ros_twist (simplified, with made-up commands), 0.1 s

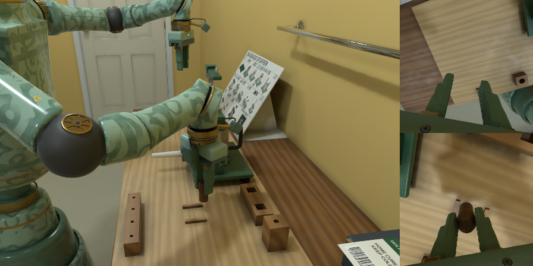R 515 -204 81, 1 0 -100, 51 -86 1, 24. L 524 298 265, 0 0 -100, -52 -85 0, 36. Base. Camera 412 -822 485, 14 91 -39, 99 -15 -1

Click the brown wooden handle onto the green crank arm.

right_twist: {linear: {x: 0.008, y: 0.009, z: 0.053}, angular: {x: 0.00, y: 0.00, z: 0.00}}
right_gripper: {position: 0.014}
left_twist: {linear: {x: 0.000, y: 0.000, z: 0.000}, angular: {x: 0.00, y: 0.00, z: 0.00}}
left_gripper: {position: 0.036}
cmd_vel: {linear: {x: 0.000, y: 0.000}, angular: {z: 0.00}}
